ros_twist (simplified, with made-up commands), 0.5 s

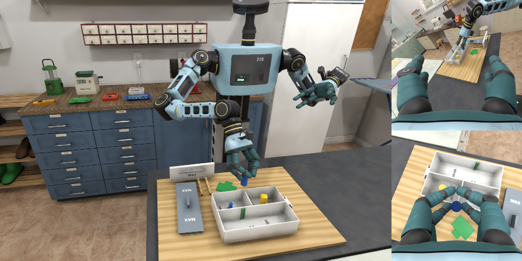R 600 -185 126, 62 16 -77, 25 -97 0, 0, tips 19 -10 128, 19 6 127, -19 16 130, -19 -17 131. L 398 147 284, 51 -82 -25, -83 -40 -39, 112, tips 19 66 131, 19 -66 131, -19 -66 131, -19 66 131. Base. Camera 1139 -446 571, -88 16 -45, 18 98 0

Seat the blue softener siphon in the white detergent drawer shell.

right_twist: {linear: {x: 0.057, y: -0.089, z: -0.020}, angular: {x: 0.00, y: 0.00, z: -0.36}}
right_gripper: {position: 0.000}
right_thumb: {thumb_x: 0.000, thumb_y: 0.000, thumb_z: 0.000}
right_index: {index_x: 0.000, index_y: 0.000, index_z: 0.000}
right_middle: {middle_x: 0.000, middle_y: 0.000, middle_z: 0.000}
right_ring: {ring_x: 0.000, ring_y: 0.000, ring_z: 0.000}
left_twist: {linear: {x: 0.000, y: -0.001, z: 0.000}, angular: {x: 0.00, y: 0.00, z: 0.00}}
left_gripper: {position: 0.112}
left_thumb: {thumb_x: 0.000, thumb_y: 0.000, thumb_z: 0.000}
left_index: {index_x: 0.000, index_y: 0.000, index_z: 0.000}
left_middle: {middle_x: 0.000, middle_y: 0.000, middle_z: 0.000}
left_ring: {ring_x: 0.000, ring_y: 0.000, ring_z: 0.000}
cmd_vel: {linear: {x: 0.000, y: 0.000}, angular: {z: 0.000}}
